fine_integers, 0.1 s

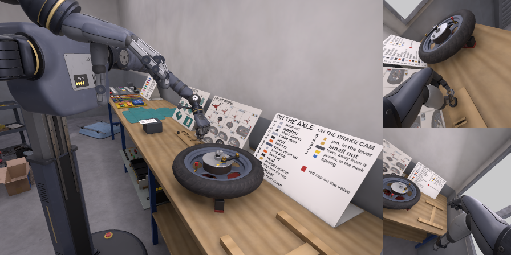R 470 -241 459, 21 15 -97, 79 55 26, 96, tips 15 -11 124, 21 103 125, 4 105 126, -13 105 122, -28 103 103. L 401 468 77, 0 0 -100, -70 72 0, 4, tips 15 -34 125, 15 -62 125, 7 -45 62, -10 -43 56, -22 -42 51. Base. Camera 694 -568 523, -29 89 -34, 95 32 2
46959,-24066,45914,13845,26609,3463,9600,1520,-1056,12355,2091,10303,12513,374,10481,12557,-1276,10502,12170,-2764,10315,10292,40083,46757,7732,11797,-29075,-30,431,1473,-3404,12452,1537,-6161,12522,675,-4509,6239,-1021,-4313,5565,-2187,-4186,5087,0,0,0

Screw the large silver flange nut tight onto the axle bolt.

46969,-24083,45906,13847,26610,3466,9600,1517,-1092,12318,2094,10455,12496,446,10481,12563,-1280,10577,12169,-2744,10278,10311,40946,45353,8392,11863,-28708,-55,0,1524,-4252,12221,1643,-5346,12294,673,-4511,6230,-1036,-4345,5541,-2132,-4135,5131,-2,11,0
